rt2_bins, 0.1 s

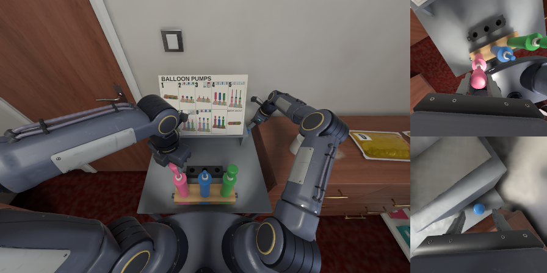R 664 -283 104, 17 30 -94, 87 -50 -1, 62. L 275 96 313, 0 0 -100, -50 -87 0, 35. Base. Camera 49 -1 743, 63 0 -78, 0 -100 0

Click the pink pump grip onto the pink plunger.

0 128 127 123 128 128 128 111 128 128 128 128 128 128 255 128 128 128
